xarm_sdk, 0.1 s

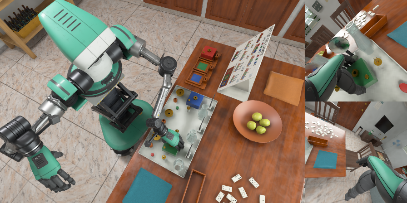R 397 -418 435, 0 0 -100, 94 -34 0, 96, tips 15 -12 123, 21 106 124, 4 106 125, -13 107 122, -28 104 102. L 588 -47 45, -1 0 -100, -99 -16 0, 78, tips 16 0 124, 21 -93 125, 4 -93 125, -13 -92 122, -27 -89 109. Base. Camera 755 -260 1092, -36 31 -88, 78 62 -10
right.set_servo_cartesian([397.2, -418.0, 434.8, -180.0, 0.2, 70.1])
right.set_gripper_position(850)
right.move_thumb(15.0, -12.1, 123.1)
right.move_index(21.1, 105.7, 124.2)
right.move_middle(4.0, 106.3, 125.3)
right.move_ring(-12.5, 106.7, 121.6)
right.move_little(-28.1, 104.4, 102.2)
left.set_servo_cartesian([588.5, -46.6, 45.1, 179.7, 0.2, -80.5])
left.set_gripper_position(691)
left.move_thumb(16.1, 0.2, 124.5)
left.move_index(20.9, -92.9, 125.5)
left.move_middle(3.7, -92.8, 125.2)
left.move_ring(-12.6, -92.1, 121.7)
left.move_little(-27.4, -89.1, 109.1)
base.move(0.0, 0.0, 0.0)

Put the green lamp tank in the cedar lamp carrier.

right.set_servo_cartesian([397.3, -417.7, 434.9, -180.0, 0.2, 70.1])
right.move_thumb(14.9, -12.0, 123.1)
right.move_index(21.1, 105.6, 124.3)
right.move_ring(-12.6, 106.7, 121.6)
left.set_servo_cartesian([588.6, -47.0, 64.9, 179.7, 0.1, -80.5])
left.set_gripper_position(562)
left.move_thumb(16.8, -34.9, 122.1)
left.move_index(20.7, -74.3, 125.6)
left.move_middle(4.0, -83.8, 124.4)
left.move_ring(-12.4, -86.3, 122.2)
left.move_little(-27.8, -89.4, 109.0)
